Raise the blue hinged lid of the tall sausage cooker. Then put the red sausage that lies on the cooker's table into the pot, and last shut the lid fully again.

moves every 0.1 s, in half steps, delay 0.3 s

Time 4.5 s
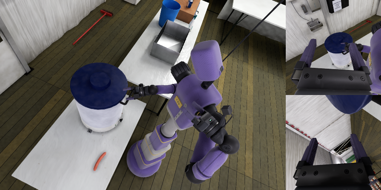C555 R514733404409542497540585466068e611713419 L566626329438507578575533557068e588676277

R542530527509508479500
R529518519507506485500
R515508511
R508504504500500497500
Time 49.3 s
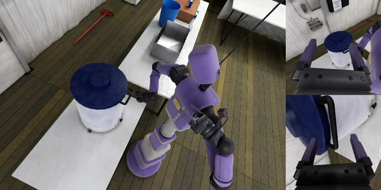C555 R530752414445573542568568472068e565705448 L566632329438507578575534556068e615675270

hold
hold
hold
hold
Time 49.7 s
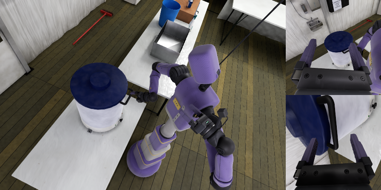C555 R530752414445573542568568472068e565704448 L566632329438507578575534556068e615675270

hold
hold
hold
hold
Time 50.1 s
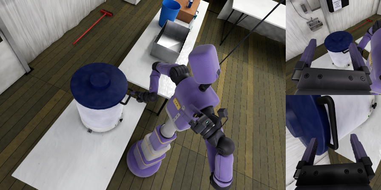C555 R530752414445573542568568472068e565704448 L566632329438507578575534556068e615675270

hold
hold
hold
hold
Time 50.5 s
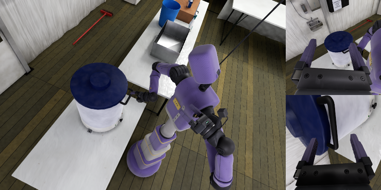C555 R530752414445573542568568472068e565704448 L566632329438507578575534556068e615675270

hold
hold
hold
hold
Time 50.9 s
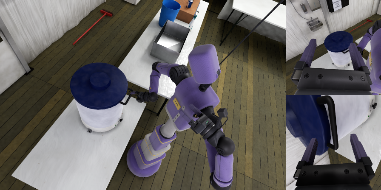C555 R530752414445573542568568472068e565704448 L566632329438507578575534556068e615675270

done
